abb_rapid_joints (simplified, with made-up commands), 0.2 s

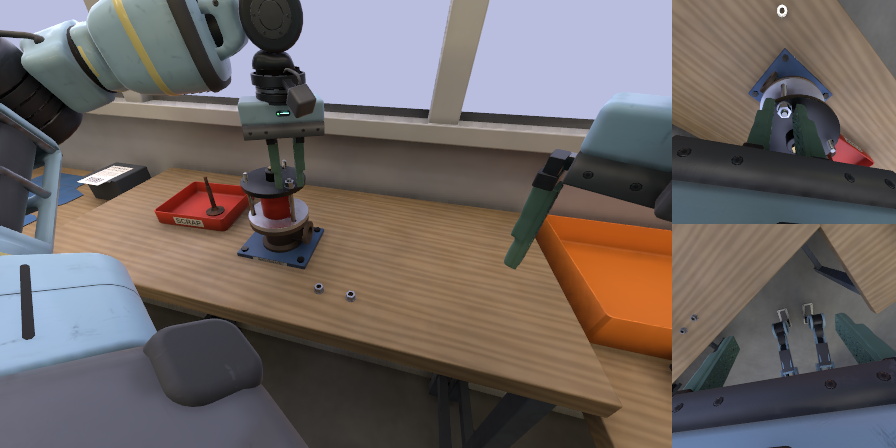R joints 153 9 -84 87 120 -101 82, 432 17 207, 0 0 -100, 0 -100 0, 110. L joints 4 113 51 108 115 -102 -86, 426 400 163, 0 0 -100, -85 52 1, 22. Torso joints 321. Camera 203 63 358, 57 58 -58, 71 -70 0
T_ROB_R: MoveAbsJ [152.7,9.2,-84.4,87.1,119.5,-100.9,82.3], v10, fine, tool0;
T_ROB_R: g_MoveTo 110.0;
T_ROB_L: MoveAbsJ [3.9,113.0,50.7,107.7,115.4,-101.9,-86.1], v10, fine, tool0;
T_ROB_L: g_MoveTo 22.4;
Set_torso [321.0];

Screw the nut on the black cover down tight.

T_ROB_L: MoveAbsJ [6.8,113.9,47.0,107.9,116.2,-100.5,-57.7], v80, fine, tool0;
